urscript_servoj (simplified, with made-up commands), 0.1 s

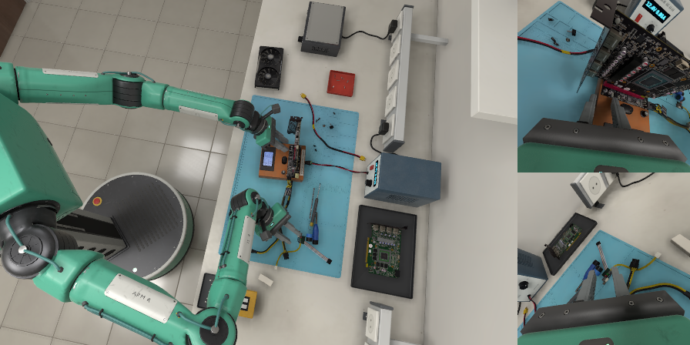R joints 84 62 -115 106 30 -88 -28, 578 -520 78, 34 -72 -61, -93 -14 -35, 30. L joints 56 -12 -59 44 -132 40 13, 751 -243 43, 44 -60 -67, -59 -75 30, 28. Torso joints 661. Camera 446 -531 1116, 15 23 -96, 83 -56 0
right: servoj([1.4637, 1.0808, -2.0139, 1.8448, 0.5294, -1.5435, -0.4936])
right: rq_move(186)
left: servoj([0.9751, -0.2174, -1.0278, 0.7638, -2.3043, 0.7054, 0.2275])
left: rq_move(189)
set_torso([0.661])

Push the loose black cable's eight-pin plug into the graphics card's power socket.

right: servoj([1.4597, 1.0337, -1.9892, 1.7641, 0.6831, -1.6283, -0.4926])
left: servoj([0.9760, -0.2242, -1.0316, 0.7459, -2.3036, 0.7064, 0.2210])
left: rq_move(190)
